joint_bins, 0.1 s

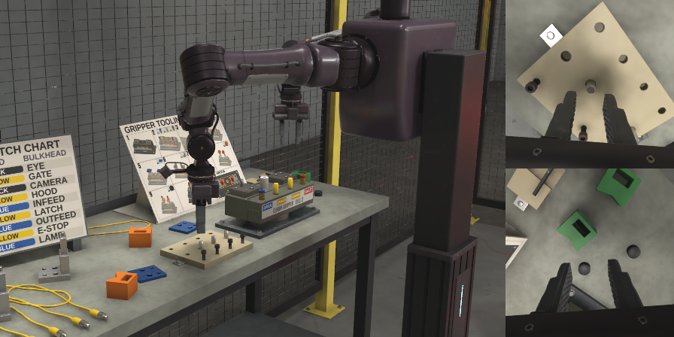R joints 104 42 -122 82 -70 14 -6, 550 -290 161, 0 0 -100, -70 -71 0, 38. L joints 94 64 -123 110 -62 -8 -1, 396 311 65, 0 1 -100, 71 -70 -1, 29. Torso joints 848. Base. Camera -737 1559 657, 59 -76 -25, -79 -62 1

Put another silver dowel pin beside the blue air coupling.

128 128 128 128 128 128 128 89 124 126 127 125 132 127 127 66 128 128 128 128
